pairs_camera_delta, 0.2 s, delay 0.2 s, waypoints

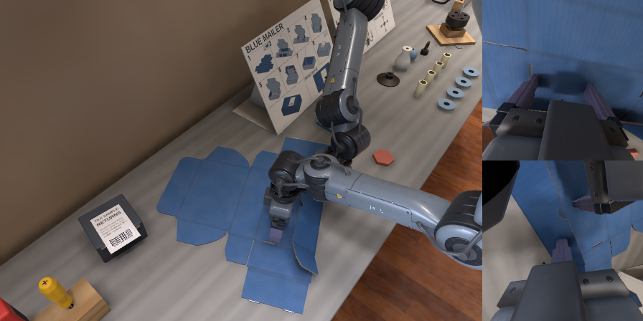R 197 78 989, -25 59 77, -85 -51 11, 0. L 102 158 950, 0 66 75, 28 -72 63, 94. Base. Camera 1625, -1 -66 -75

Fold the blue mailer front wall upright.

R: position x=-5 y=+5 z=+15 rotation rx=-1.9 ry=+5.9 rz=+6.8 grip=+1 | L: position x=+7 y=+11 z=+6 rotation rx=-0.4 ry=+0.4 rz=-0.2 grip=+1 | base forward=+0 left=+0 turn_left=+0.0
